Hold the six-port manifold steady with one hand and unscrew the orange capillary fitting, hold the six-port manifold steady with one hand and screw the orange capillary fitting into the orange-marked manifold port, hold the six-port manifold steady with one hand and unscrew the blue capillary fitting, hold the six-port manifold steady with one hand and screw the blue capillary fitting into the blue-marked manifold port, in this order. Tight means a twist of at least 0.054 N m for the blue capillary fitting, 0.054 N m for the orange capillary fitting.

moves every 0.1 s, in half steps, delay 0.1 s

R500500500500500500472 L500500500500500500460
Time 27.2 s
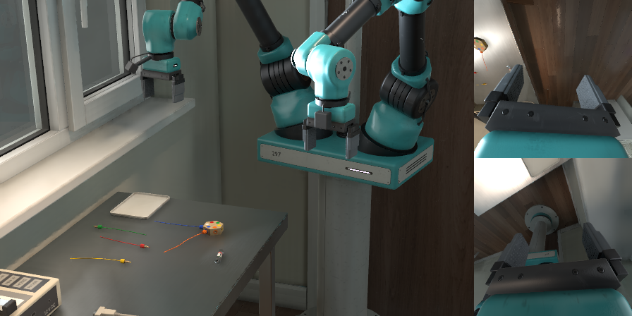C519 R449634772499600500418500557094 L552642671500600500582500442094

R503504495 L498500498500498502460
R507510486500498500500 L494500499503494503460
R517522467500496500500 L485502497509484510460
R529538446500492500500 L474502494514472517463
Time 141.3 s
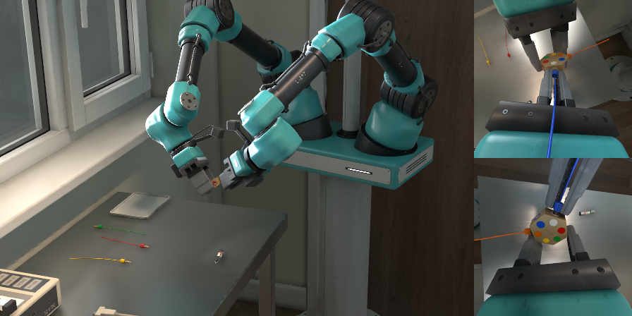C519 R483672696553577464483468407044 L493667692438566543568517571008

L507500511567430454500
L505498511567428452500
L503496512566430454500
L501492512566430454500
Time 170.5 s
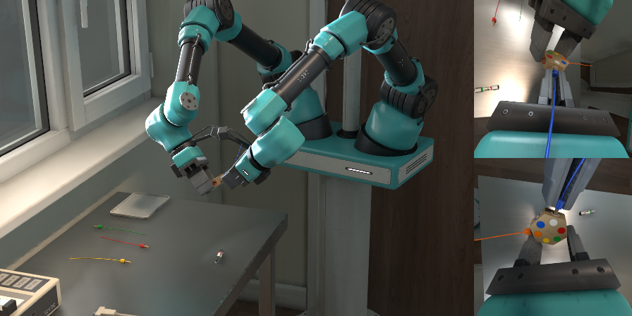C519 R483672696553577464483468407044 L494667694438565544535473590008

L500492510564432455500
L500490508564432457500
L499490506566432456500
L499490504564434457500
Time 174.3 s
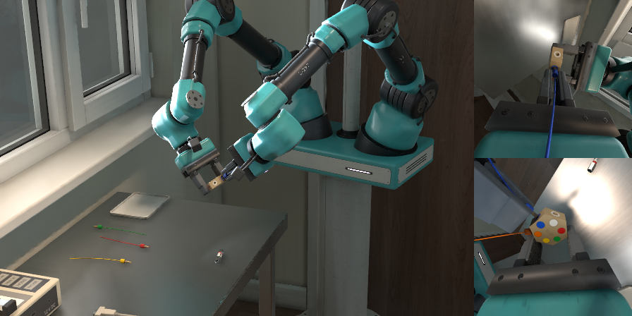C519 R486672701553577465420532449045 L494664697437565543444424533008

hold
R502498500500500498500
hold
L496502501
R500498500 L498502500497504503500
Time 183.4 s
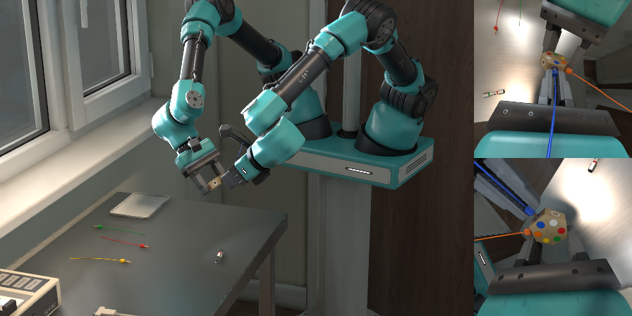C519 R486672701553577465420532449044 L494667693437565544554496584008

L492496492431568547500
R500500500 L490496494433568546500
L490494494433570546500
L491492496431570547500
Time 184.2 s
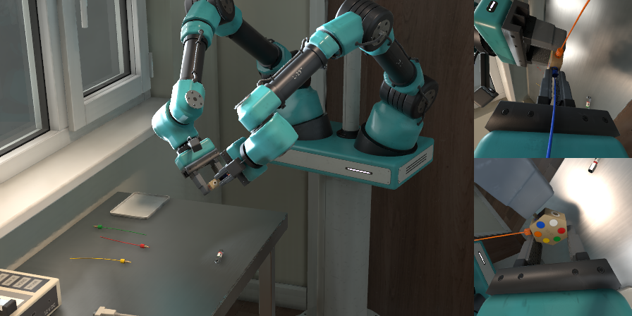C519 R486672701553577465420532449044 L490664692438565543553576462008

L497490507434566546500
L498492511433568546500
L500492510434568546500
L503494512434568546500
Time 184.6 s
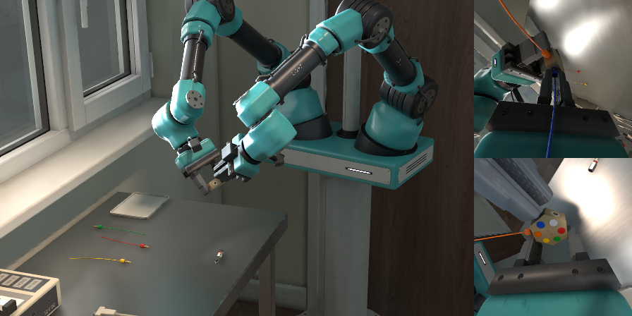C519 R487672701553577465420532449044 L489662693437565543497553415008

L505496511434568544500
L505498511434568544500
L507500511436566543500
L508502508434566546500
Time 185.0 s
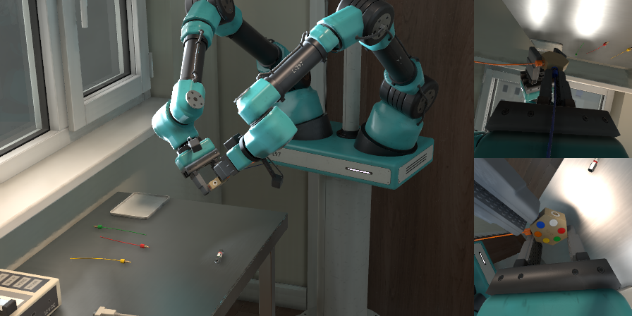C519 R486672701553577465420532450044 L490661696437565543443499418008

L510502508434566544500
L510504506434566544500
L509504504438564543500
L509506502452550533500
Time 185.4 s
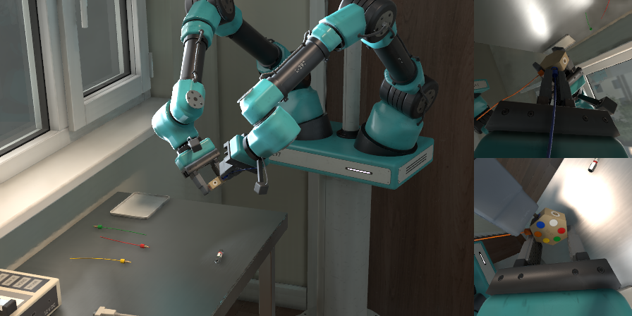C519 R486672701553577465420532450044 L492662697437565543422447467008

L504502501471528519510
R498500500 L502500500487512507507
L500500500
hold
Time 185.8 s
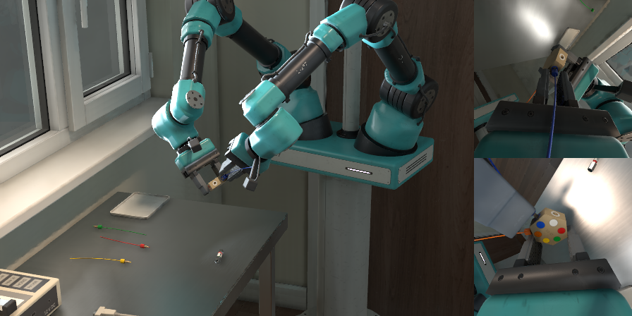C519 R486672701553577465420532450044 L493663698437565543426433493015

hold
hold
L496496499527472484500
L493494497554446465500
L491494496564434457500
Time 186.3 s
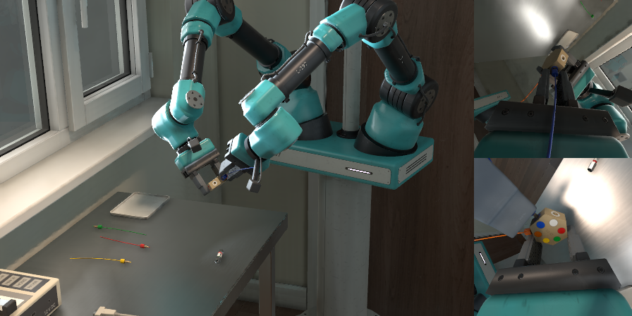C519 R486672701553577465420532450044 L492662698437565543423442474015

L490496494566434454500
L490496492566432454500
L491500490564434457500
L493500489566432456500
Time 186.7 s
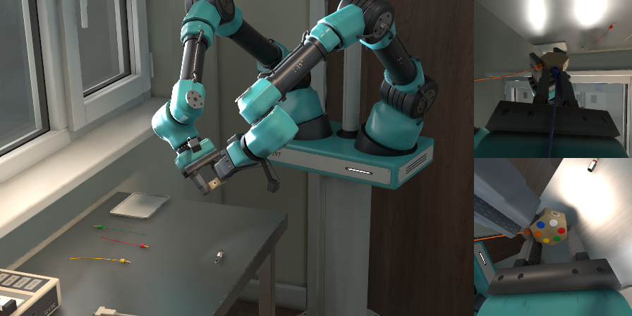C519 R486672701553577465420532450044 L490661696437565542439493421015

L495504489566432456500
L497504488564434457500
L499506488564434457500
L500506490566432454500
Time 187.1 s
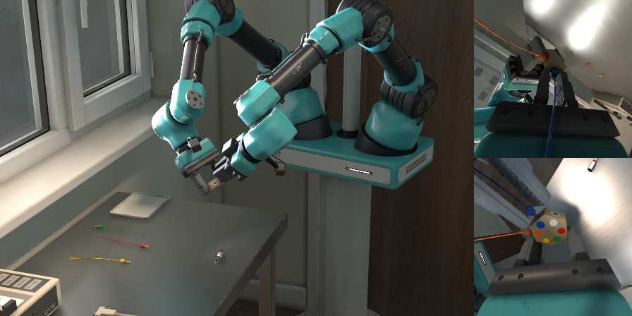C519 R486672701553577465420532450044 L489662693437565542490547412015

L500508492567432454500
L503510493568432456500
L507510494569430453500
L507510496567430454500
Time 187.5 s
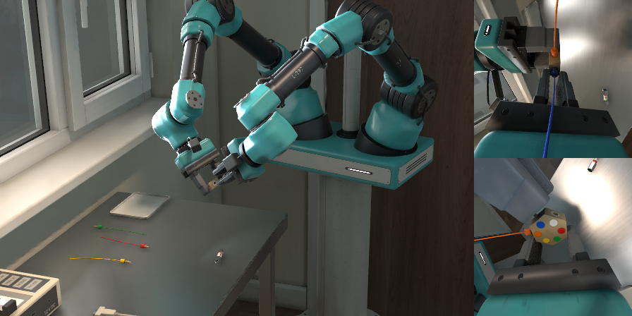C519 R486672701553577465420532450044 L490664692437565543548576456015

L507510496567430454500
L510510500567430454500
L511508504569428453500
L510506506567430454500
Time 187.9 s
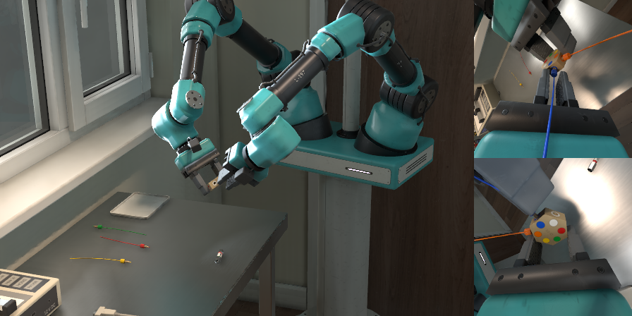C519 R486672701553577465420532450044 L492666692437565543578557527015

L510504506567430454500
L508502508567432454500
L509500510569430453500
L507500511567430454500
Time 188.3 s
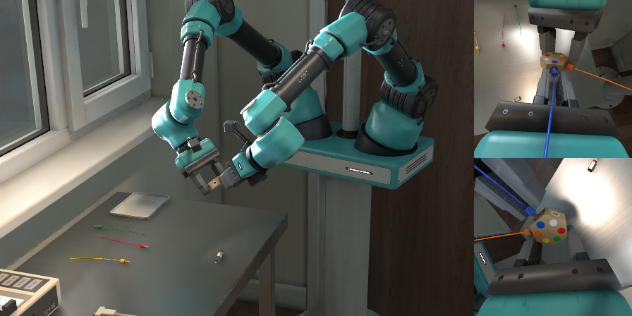C519 R486672701553577465420533450044 L494667693437565543558502581015

L505496511567430454500
L503494512567430454500
L501494512566432454500
L498494511566432454500
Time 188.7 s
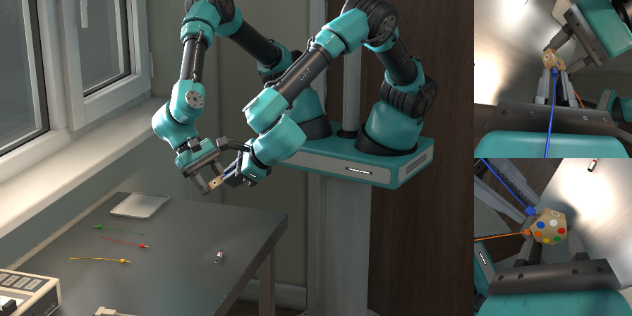C519 R486672701553577465420533450044 L495666696437565543504447585015

L498492509566432456500
L497490507561438460500
L497494503544454469500
L496496501527474482485
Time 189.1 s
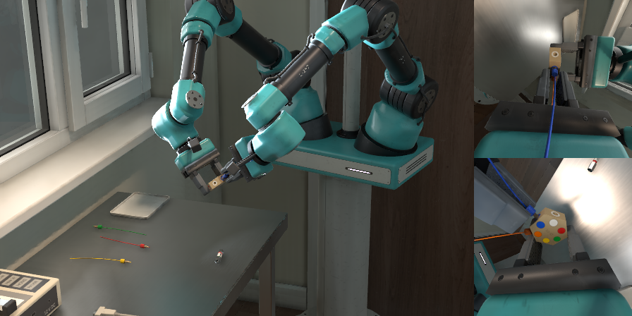C519 R486672701553577465420533450044 L494664697437565543450424542015

L498498500511490493500
hold
L500500500500500500500
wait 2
L504504499473526518500
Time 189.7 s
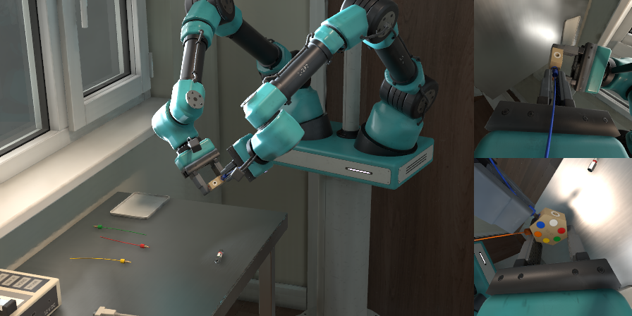C519 R486672701553577465420532450044 L494664697437565543444424532008

L505508495447554537500
L505510493436566543500
L502508491436566541500
L500508492436566543500
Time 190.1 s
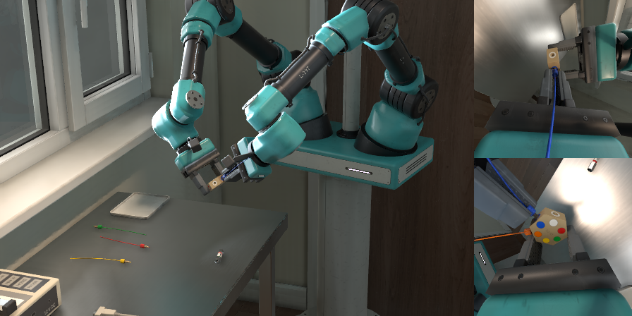C519 R486672701553577465420532450044 L494665697437565543476431569008

L498506490436566543500
L497506488434568544500
L495502489432568544500
L493502489433568546500
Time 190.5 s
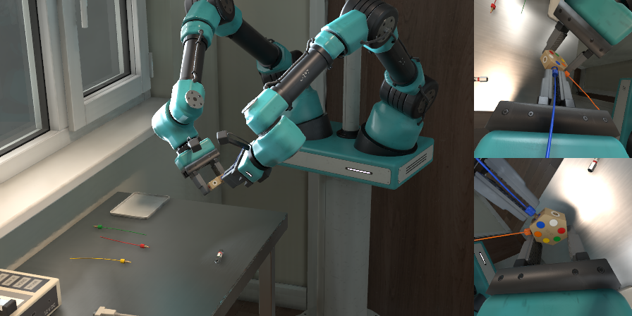C519 R486672701553577465420532450044 L494667694437565543535474590008

L492498492433568546500
L490498492433568546500
L490496494431568547500
L489494496431570546500
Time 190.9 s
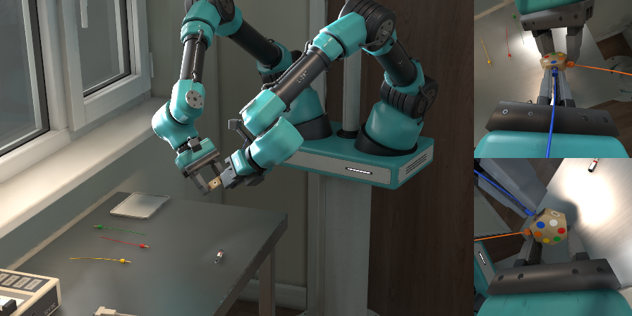C519 R486672701553577465420532449044 L493666692437565543574533558008

L489492498433570546500
L490492500431570546500
L492492502431570548500
L493490506433570546500
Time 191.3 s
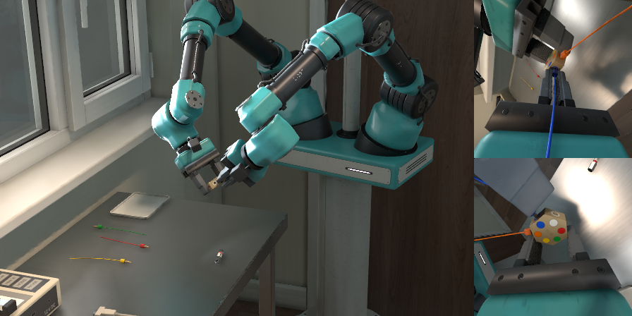C519 R486672702553577465420532449044 L490665691438565543568572489008

L494492508433570546500
L496492509433568546500
L498494509436566543500
L498492511436568543500
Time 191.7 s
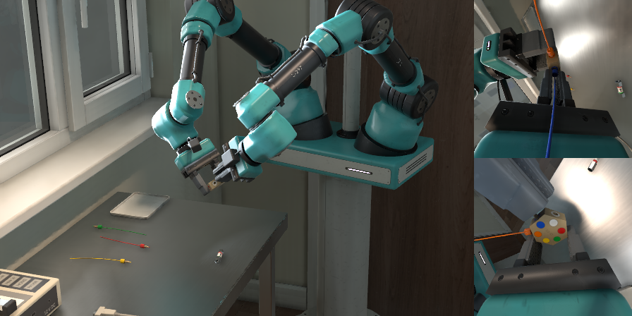C519 R486673702553577465420532449044 L489663693437565542520566428008

L501494512434568544500
L503496514434568546500
L505500511436566543500
L507502511434566544500
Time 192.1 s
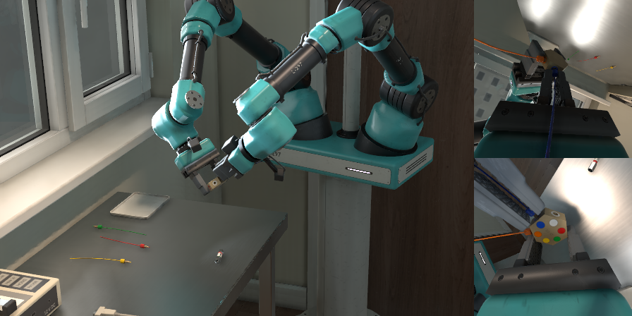C519 R486672702553577465420532449044 L489662695437565543461522410008

L509502510434566546500
L508504508434568546500
L508506506434566544500
L510508506436564543500
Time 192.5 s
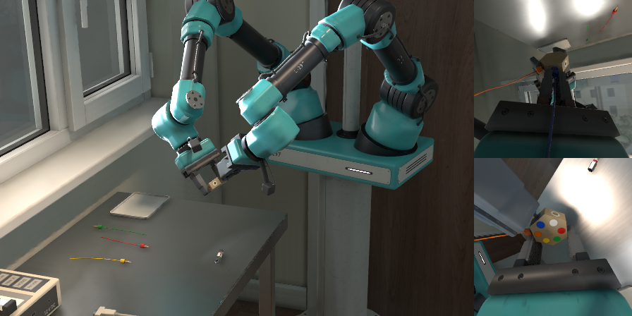C519 R486673701553577465420532449044 L491662697437565543425464444008

L507506505454548531500
L502504502473528518510
L500502502488512509507
hold
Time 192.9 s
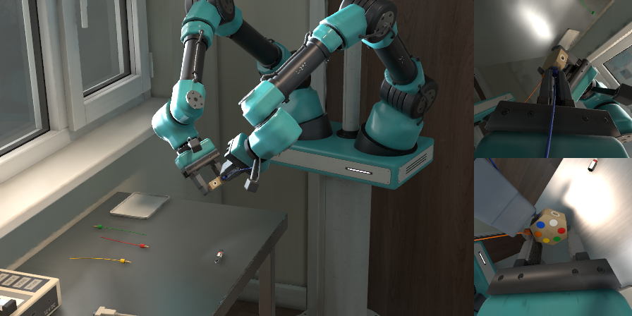C519 R486672701553577465420532450044 L492663698437565543425434490011

hold
hold
hold
L496496499527472482500
L491494496553446463500
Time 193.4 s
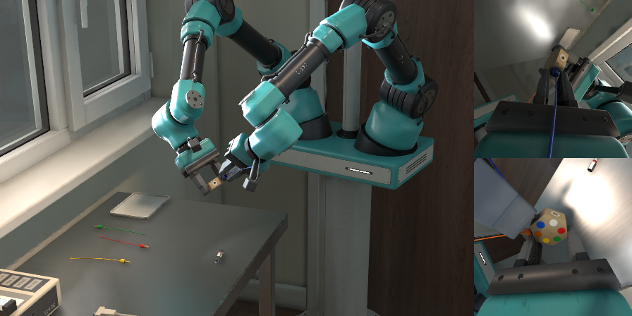C519 R486672701553577465420532450044 L492663698437565543425435489015

L490494494564436457500
L490496494566434456500
L492496494564434457500
L492498492566432454500
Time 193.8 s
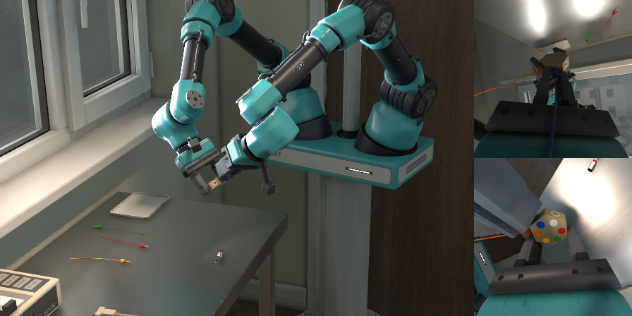C519 R486672701553577465420532450044 L490662697437565543431479431015

L493500489566432454500
L493504489566432456500
L497504488566432456500
L499506488564434457500
